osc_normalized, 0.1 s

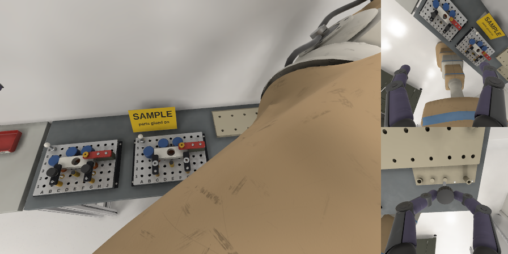R 8 -559 158, -1 -1 -100, -74 -67 1, 26, tips 0 -20 146, 0 22 146. L 402 77 527, 0 0 -100, 0 -100 0, 126, tips 0 75 146, 0 -74 147. Base. Head -49 60. Camera 57 -54 723, 33 -37 -87, -75 -66 0

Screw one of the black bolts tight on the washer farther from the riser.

[0.127, 0.103, 0.010, -0.001, -0.006, 0.087, 0.82, 0.000, 0.000, 0.000, 0.000, 0.000, 0.000, 0.000, 0.000, 0.000, 0.000, 0.000, 0.000, -1.00, 0.000, 0.000, 0.000, 0.000, 0.000, 0.000, 0.000, 0.000, 0.000, 0.000, 0.000]
